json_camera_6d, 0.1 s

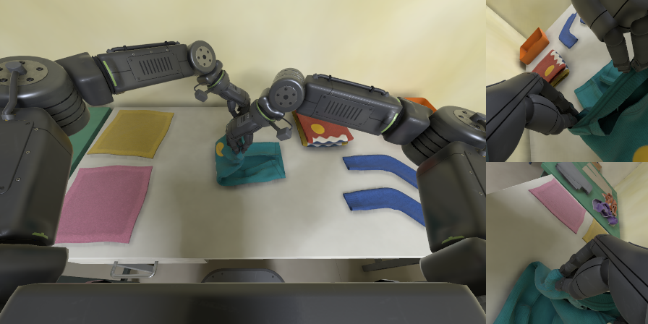R -9 -31 496, 0 58 82, -100 0 0, 0, tips 12 32 105, 18 42 106, 4 42 106, -11 38 103, -24 40 92. L -12 -134 570, -1 58 81, -100 3 -3, 0, tips 11 -36 104, 18 -43 106, 2 -41 104, -10 -38 102, -23 -40 92. Base. Head 0 54. Camera 1311, 0 -58 -81
{"right": {"position": [-0.009, -0.031, 0.496], "rotation": [0.000, 0.816, -0.578, -1.000, -0.003, -0.003], "gripper": 0.000, "thumb": [0.012, 0.032, 0.105], "index": [0.018, 0.042, 0.106], "middle": [0.004, 0.042, 0.106], "ring": [-0.011, 0.038, 0.103], "little": [-0.024, 0.040, 0.092]}, "left": {"position": [-0.012, -0.134, 0.570], "rotation": [0.038, 0.812, -0.582, -0.999, 0.028, -0.027], "gripper": 0.000, "thumb": [0.011, -0.036, 0.104], "index": [0.018, -0.043, 0.106], "middle": [0.002, -0.041, 0.104], "ring": [-0.010, -0.038, 0.102], "little": [-0.023, -0.040, 0.092]}, "base": [0.000, 0.000, 0.000], "head": [-0.002, 0.948]}

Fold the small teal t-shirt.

{"right": {"position": [0.022, -0.022, 0.509], "rotation": [0.000, 0.814, -0.581, -1.000, 0.001, 0.000], "gripper": 0.000, "thumb": [0.018, 0.071, 0.079], "index": [0.014, 0.018, 0.092], "middle": [0.004, 0.029, 0.098], "ring": [-0.010, 0.038, 0.103], "little": [-0.023, 0.041, 0.092]}, "left": {"position": [0.020, -0.124, 0.582], "rotation": [0.039, 0.814, -0.580, -0.999, 0.030, -0.024], "gripper": 0.000, "thumb": [0.019, -0.073, 0.079], "index": [0.015, -0.020, 0.093], "middle": [0.004, -0.032, 0.098], "ring": [-0.010, -0.038, 0.102], "little": [-0.023, -0.040, 0.092]}, "base": [0.000, 0.000, 0.000], "head": [-0.001, 0.948]}
